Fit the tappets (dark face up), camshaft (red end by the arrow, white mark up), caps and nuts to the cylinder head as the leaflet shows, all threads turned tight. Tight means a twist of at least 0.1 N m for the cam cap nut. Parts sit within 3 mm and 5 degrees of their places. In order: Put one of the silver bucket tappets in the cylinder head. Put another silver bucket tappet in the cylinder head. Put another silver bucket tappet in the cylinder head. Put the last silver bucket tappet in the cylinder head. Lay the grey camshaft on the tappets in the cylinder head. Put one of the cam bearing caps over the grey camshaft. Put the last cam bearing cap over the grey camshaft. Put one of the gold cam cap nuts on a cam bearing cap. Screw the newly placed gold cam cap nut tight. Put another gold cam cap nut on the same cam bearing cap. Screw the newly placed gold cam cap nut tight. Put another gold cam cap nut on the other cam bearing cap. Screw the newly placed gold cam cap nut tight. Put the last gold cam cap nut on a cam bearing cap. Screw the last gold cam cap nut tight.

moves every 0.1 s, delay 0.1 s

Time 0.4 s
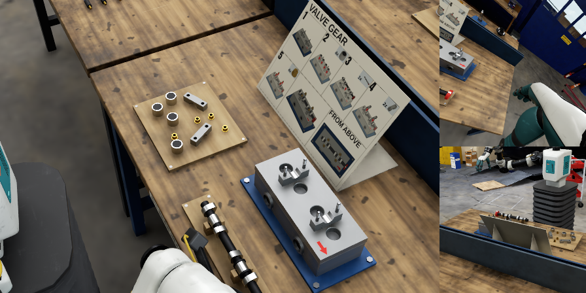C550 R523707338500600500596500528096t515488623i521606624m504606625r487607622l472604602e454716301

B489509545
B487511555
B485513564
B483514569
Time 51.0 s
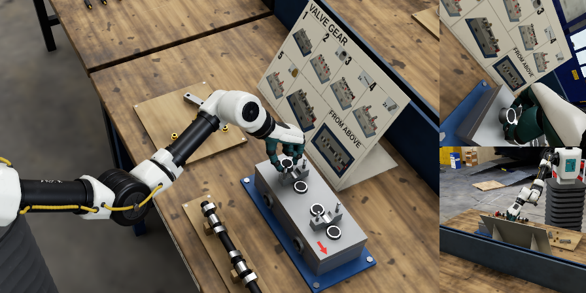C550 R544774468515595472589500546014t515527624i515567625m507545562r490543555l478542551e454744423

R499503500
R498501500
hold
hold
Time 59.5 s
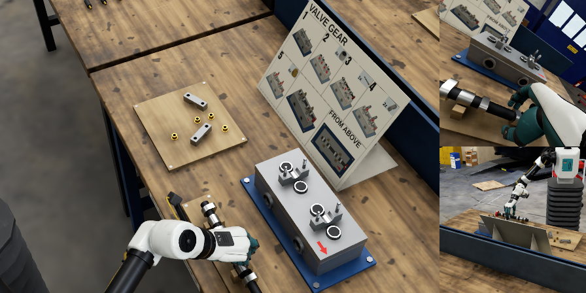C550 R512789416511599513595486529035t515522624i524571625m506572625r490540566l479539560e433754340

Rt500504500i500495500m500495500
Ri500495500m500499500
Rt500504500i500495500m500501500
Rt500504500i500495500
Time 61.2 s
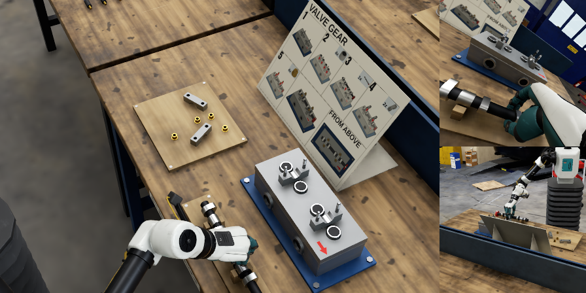C550 R512789416511599513595486529018t516532623i523560625m506568625r490540559l479539554e433754340

R499497500r500501498l500501498
R499494500
R499490501
R499486501t501521492i498488495m499489496r499501499l500501499
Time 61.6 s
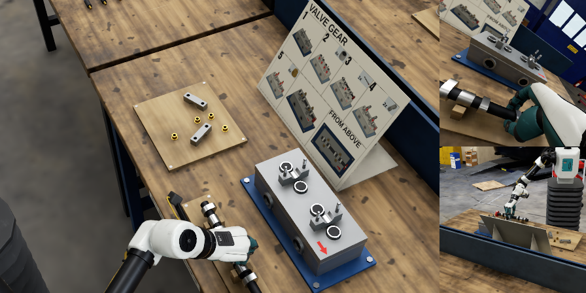C550 R512789416511599513595486529018t516531624i523560625m506568625r490541557l479540552e433754340

R500482502t501525490i498487495m499488495
R501480502t502529488i498486494m499487495r500502499
R501478502i498487495l500501500
R500482502
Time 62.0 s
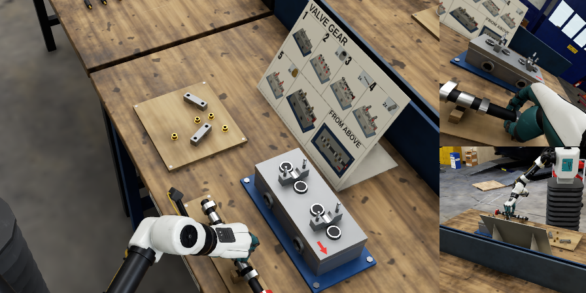C550 R513784416511599513595486529018t515531624i523559625m506568625r490542556l478541551e436751339

hold
hold
hold
R504487503
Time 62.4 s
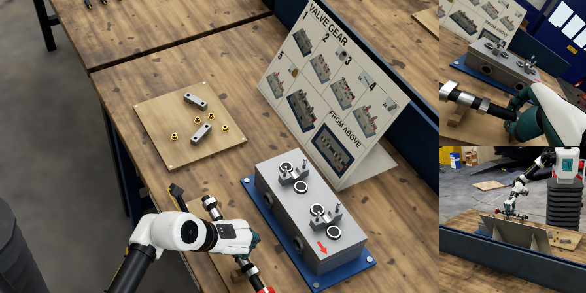C550 R513782416511599513595486529018t515531624i523560625m505568625r490543556l478542551e437750338

R511480507501500499500
R519470511
R522467513501500498500
R524463514501500498500
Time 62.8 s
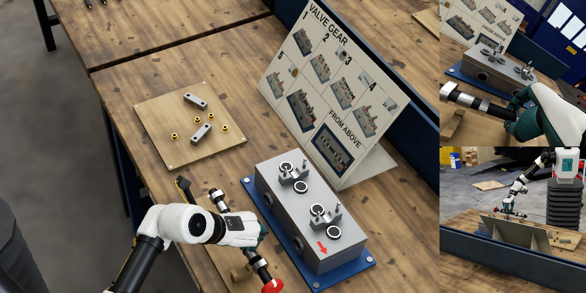C550 R520775420512598514595484529018t515531624i523560625m505568625r490543556l478542551e441750344

R525463514501500498500
R525463514501500498500
R526464514501500498500
R528467515501500497500
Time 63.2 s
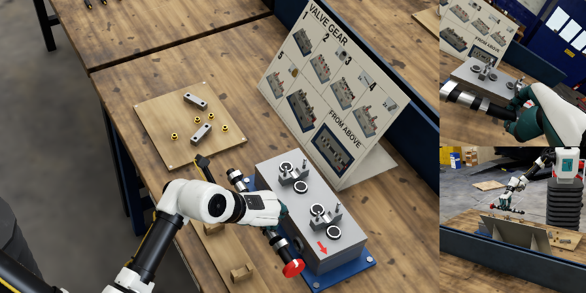C550 R530764425514598515594483528018t515531624i523560625m505568625r490543556l478542551e448750357

R530471516502500497500
R532477517
R534482518502501498500
R535487519501500497500
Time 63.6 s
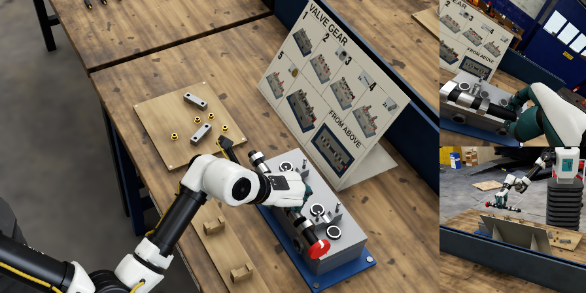C550 R544757432516597517594480528018t515531624i523560625m505568625r490543556l478542551e453748373

R535492519501500497500
R531497517501500497500
R526502514
R516509509
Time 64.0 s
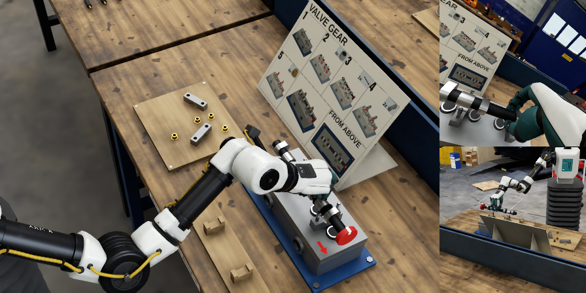C550 R557758439517597518593478528018t515531624i523560625m505567625r490543556l478542551e457743388

R507513505
R501515501
R498513500
R498505500
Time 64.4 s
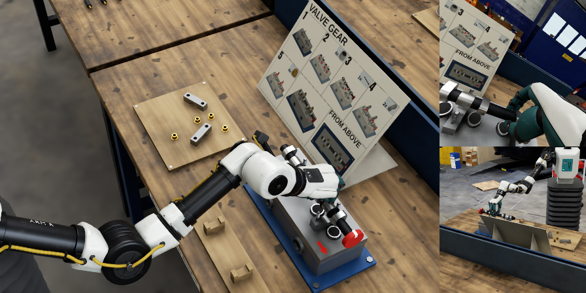C550 R559765440518597518593477528018t515531624i523560625m505567625r490543556l478542551e457743391

hold
hold
hold
R497493499
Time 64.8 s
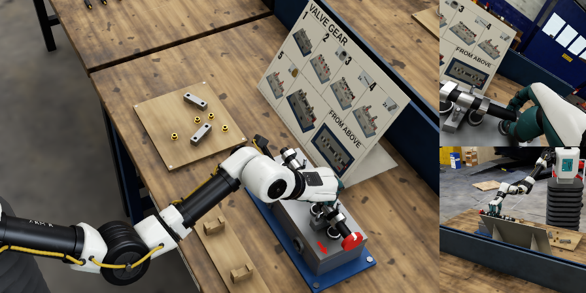C550 R559767440518597518593477528018t515531624i523559625m505567625r490543556l478542551e456744391

R497494499501500499500
R497496499
R497497499501500500500
R497498499
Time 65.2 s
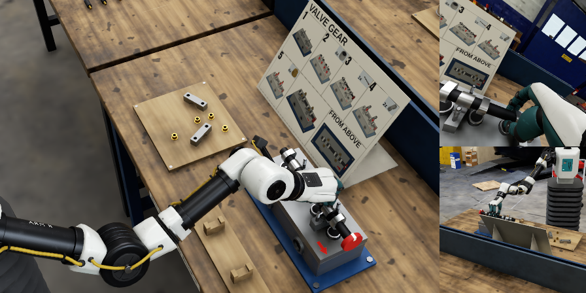C550 R559767440519596519593476528018t515531624i523559625m505567625r490543556l478542551e456744390

R497499500
R497500500
R497500500
R497499499
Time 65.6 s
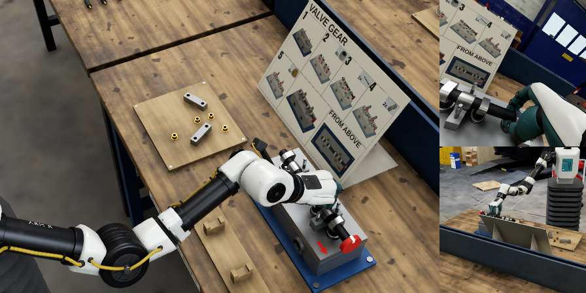C550 R559770440518596519593477527018t515531624i523559625m505567625r490543556l478542551e455745390

R498499499
R498499499
R498500499
R497500500
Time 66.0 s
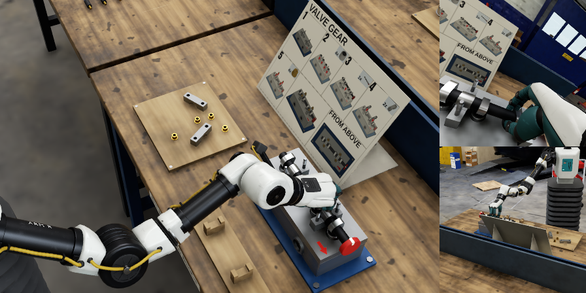C550 R559771440518596519593477527018t515531624i523559625m505567625r490543556l478542551e455745390

R497500500
R497501500
R497502500
hold
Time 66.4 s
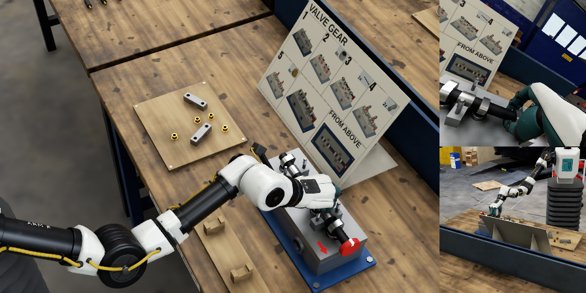C550 R559772440519596519593476527017t515532624i523560625m505568625r490543556l478542551e455745391

hold
R498495500500500500500
hold
hold
hold
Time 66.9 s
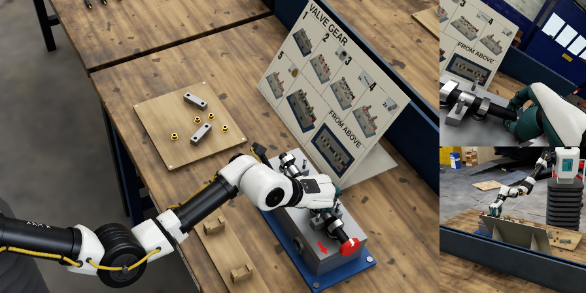C550 R559772440519596519593476527017t515532624i523560625m505568625r490543556l478542551e455745391

R499498500t501517494i499492497m500492497
Rt500503499i500498499m500498499
Rt500498500i500502500m500502500
Rt500497500i500504500m500504500
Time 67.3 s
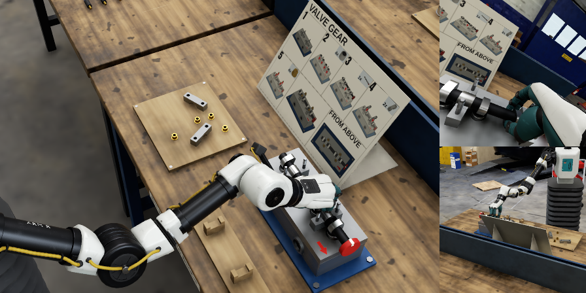C550 R559772440519596519593476527019t514530624i523560625m505568625r490543556l478542551e455745391

Rt500492500i500511500m500508500r500499501l500499501
Rt500488500i500514500m500510500r500497503l500500503
Rt501489500m501504500r500498506l500499504
Rt501495500m501500500l501497504
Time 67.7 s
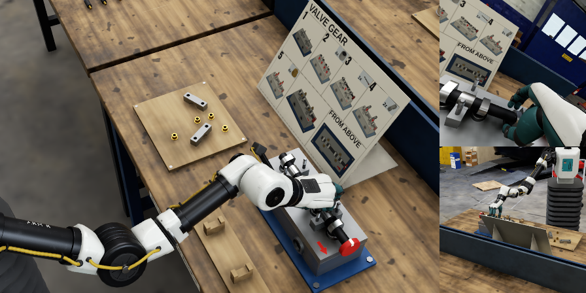C550 R559772440519596519593476527039t514521624i523572625m505577625r490540558l478541553e455745391

Ri501501500r500500503l501498505
Rr500500502
R497497499r500500502
R495492498r500500502l500500502
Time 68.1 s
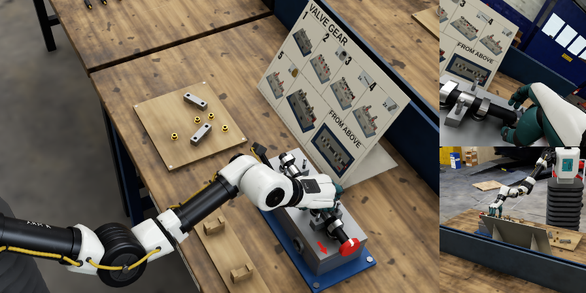C550 R559772440519596519593476527043t515518624i524575625m506576625r490540563l479539558e455745391

R493485496r500500502
R492476494r500500502
R490470493
R488465493
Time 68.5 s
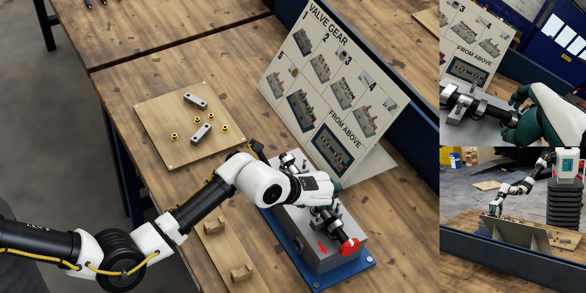C550 R557767438519596519593476527043t515518624i524575625m506576625r490540565l478539560e455746388

R486465493
R488470495500500501500
R491478496
hold
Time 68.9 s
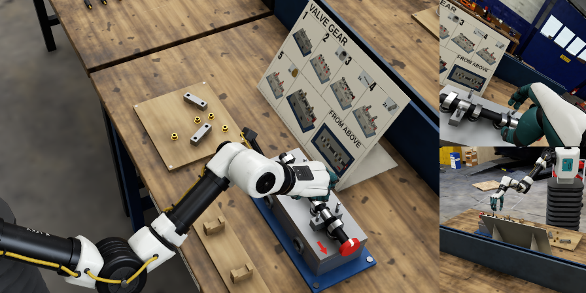C550 R553755436519596519593476527043t515518624i524575625m506576625r490540566l478539560e456745383

hold
R498498500
hold
hold
R491498496
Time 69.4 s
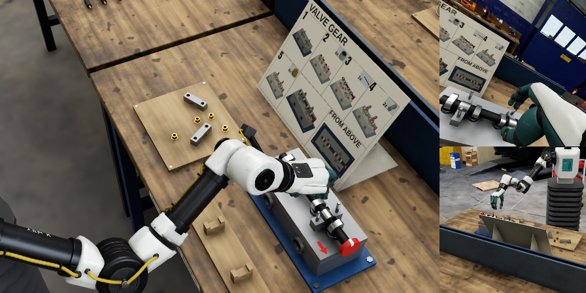C550 R552754436519596519593476527043t515518624i524575625m506576625r490540566l478539560e456744382

R482498491
R476498488
R476497489
R483498493
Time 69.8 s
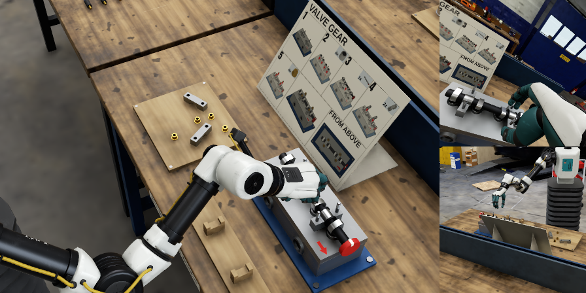C550 R545753432519596519593476527043t515518624i524575625m506576625r490540566l478539560e454747373

R491498497
hold
hold
hold
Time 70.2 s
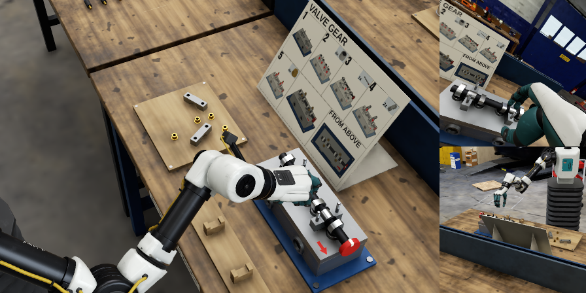C550 R543753431519596519593476527043t515518624i524575625m506576625r490540566l478539560e453748371

hold
hold
R499498499
hold
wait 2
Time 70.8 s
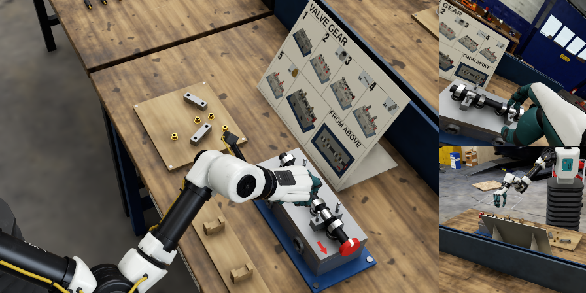C550 R544753431519596519593477527043t515518624i524575625m506576625r490540566l478539560e454747371

B501501499
B506505498
B514512495
B523519491
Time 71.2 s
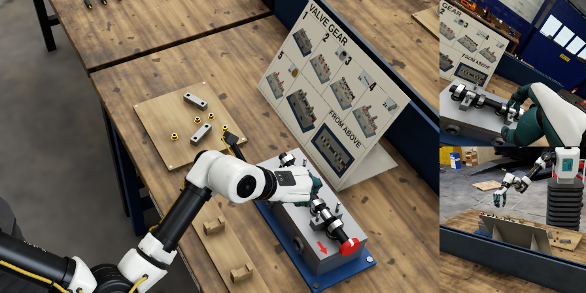C550 R544753432519596520593476526043t515518624i524575625m506576625r490540566l478539560e453747374

B531526488
B538531486
B543535484
B547538482
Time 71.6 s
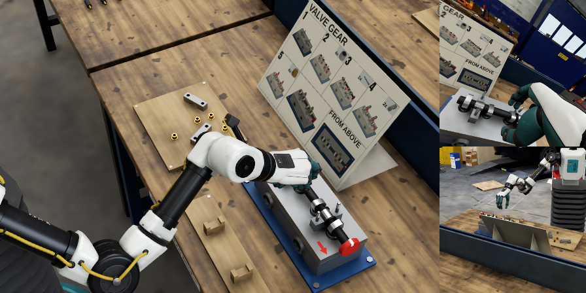C550 R545753443519596519594476524043t515518624i524575625m506576625r490540566l478539560e452748385

B548539481
B548539482
B547538482
B543535483
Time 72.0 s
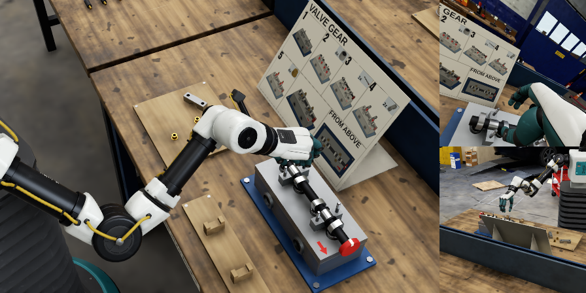C550 R548753459520596518595476518043t515518624i524575625m506576625r490540566l478539560e452747405

B538531485
B532526488
B525520491
B517514494
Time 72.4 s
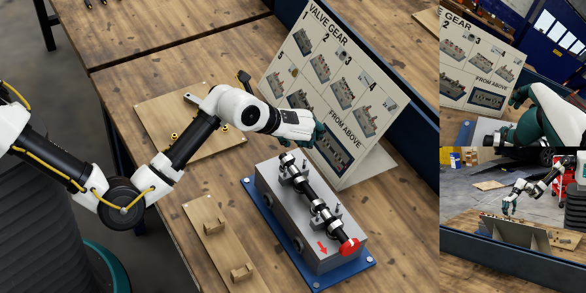C550 R550754471521596517596477514043t515518624i524575625m506576625r490540566l478539560e453747421

B508507497
hold
hold
hold
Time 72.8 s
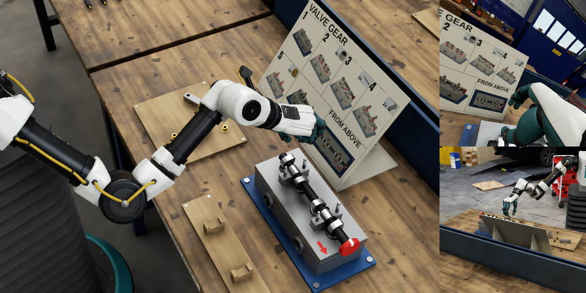C550 R551753473521596517596476514043t515518624i524575625m506576625r490540566l478539560e453747425

hold
R499498504
hold
hold
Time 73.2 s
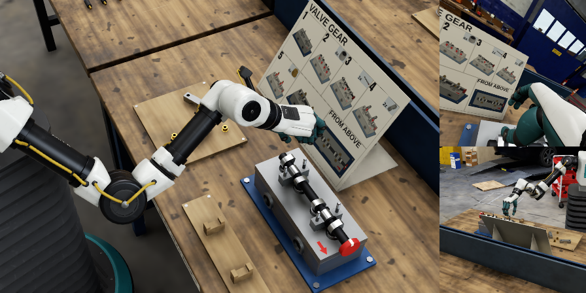C550 R551753473521596516596477514043t515518624i524575625m506576625r490540566l478539560e453747426

hold
hold
Rt499498501i499503501m500497499
Rt499490502i497513502m499485491
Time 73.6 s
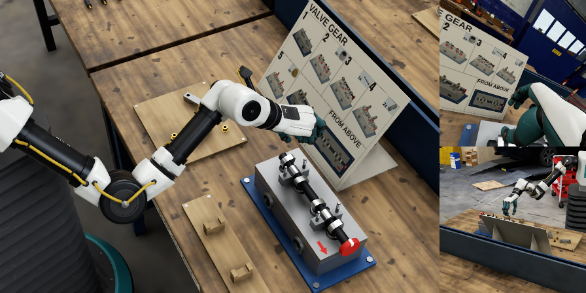C550 R551753473521596517596476514043t515517624i524576625m506575625r490540566l478539560e453747426

Rt500480501i496523501m499472474
Rt501478499i494522499m499474462
Rt501480497i494517496m501484465
Rm501495476
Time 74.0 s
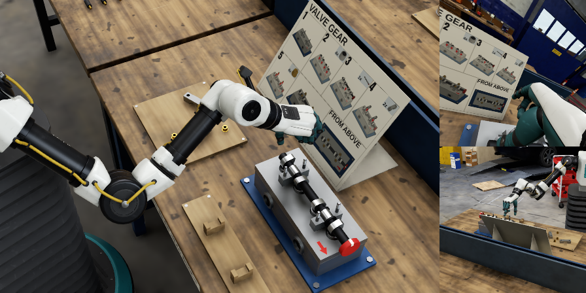C550 R551753473521596517596476514061t515497625i519599626m505546592r490540566l478539560e453747426

hold
Ri499502500m500500494
hold
Rm500500499
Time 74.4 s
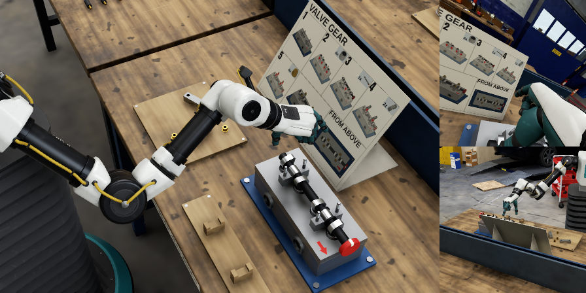C550 R551753473521596517596476514072t515488623i515606623m506544575r490540566l478539560e453747426

hold
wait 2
R493499507499494500500t500510502i500490502
R487500513498488499500t500514503i500488503m500500499l500500499
R482500518497482499500t500508501i500492501m500499500l501500500
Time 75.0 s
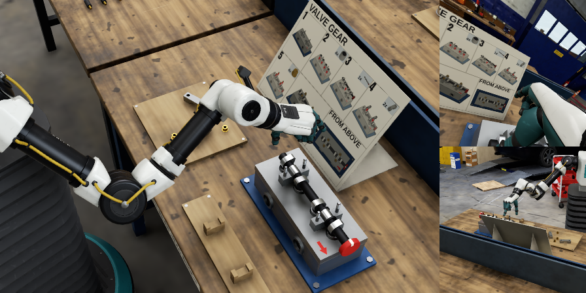C550 R549754475520596517595476521060t515496624i515597626m506544574r490540566l478539560e452748426

R480500520497480499500t500510501i500491501m500500499r500500499l500500499
R479501521497479499500t500498499i500501499m500500501r499500500l501500500
R479501521498479499500
R479502521498479500500r500500501l500500501
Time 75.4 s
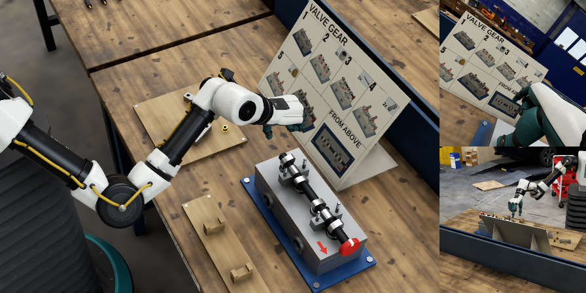C550 R541755483517597518586476546055t516499624i515594626m506544575r490540565l479539559e451748424

R480503521497479500500
R480504521497479499500m500500499
R480504521497479499500t499500500
R480505521497479499500
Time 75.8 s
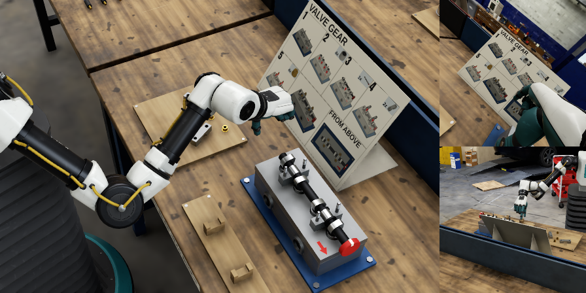C550 R534757491513598518569478569057t515498624i515596625m506544574r490540566l479539560e451749425

R480505521497479500500
R481506520497479500500
R481506520497479500500
R481508520497479499500
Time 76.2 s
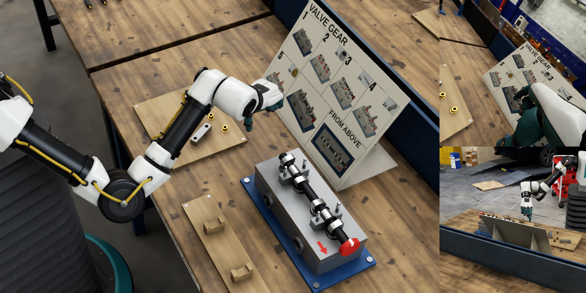C550 R528759498509598517550481584057t515498624i515596625m506544574r490540566l479539560e452749428

R481508520498479499500
R481509520498479499500
R481509520497479500500
R481509520497479499500
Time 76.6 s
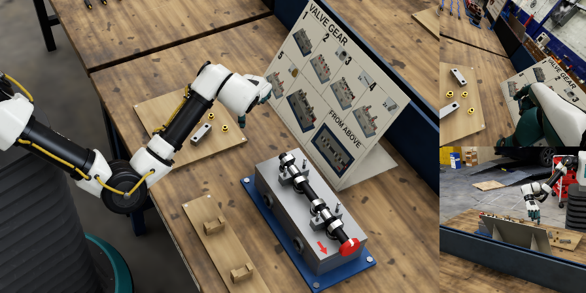C550 R520764506505599515521484596057t515498624i515596625m506544574r490540566l479539560e452751437

R481509520497479499500
R481509519497479499500
R481508519497479500500
R480509520497479500500
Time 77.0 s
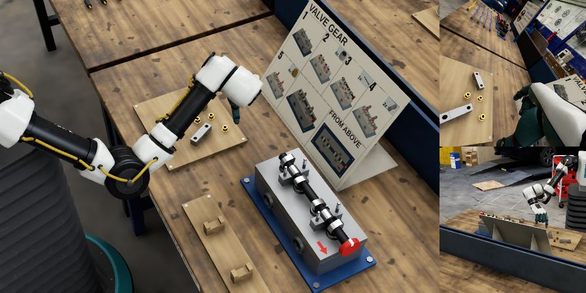C550 R513768514502599512493488599057t515498624i515596625m506544574r490540566l479539560e452751447

R480509520497479499500
R480509520497479499500
R481508520497479499500
R481508520497480499500
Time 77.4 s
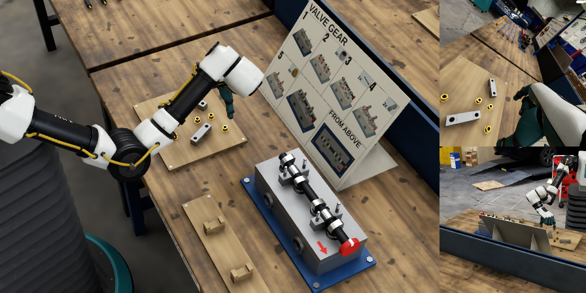C550 R507772520500600509469491595057t515498624i515596625m506544574r490540566l479539560e451750456

R481509520496480499500
R481509520496479499500
R481509520497479499500
R480510520497479499500
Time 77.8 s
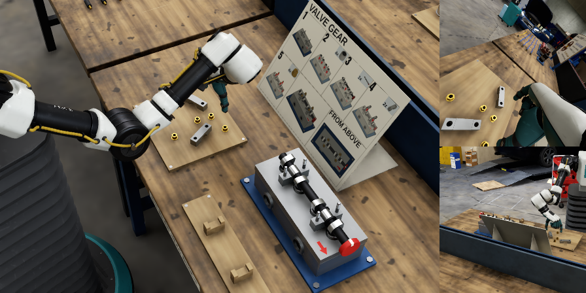C550 R499777529500600505442496581057t515498624i515596625m506544574r490540566l479539560e449746471

R479511520497480499500
R477513522497481499500
R476515524497484499500
R479515521498489499500
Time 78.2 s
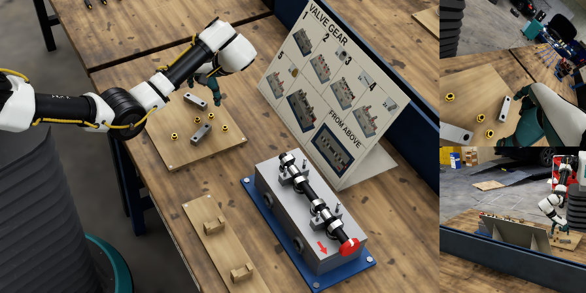C550 R491782537500600501423499564057t515498624i515596625m506544574r490540566l479539560e446743483

R484512516
R491507508500498500500
hold
hold
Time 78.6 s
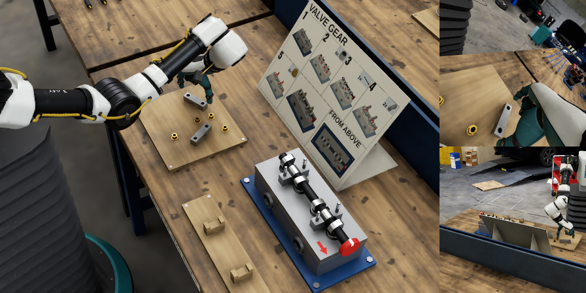C550 R487786541500600500420500560057t515498624i515596625m506544574r490540566l479539560e443742487

hold
R499504501
R499509501
R498512501500501500500
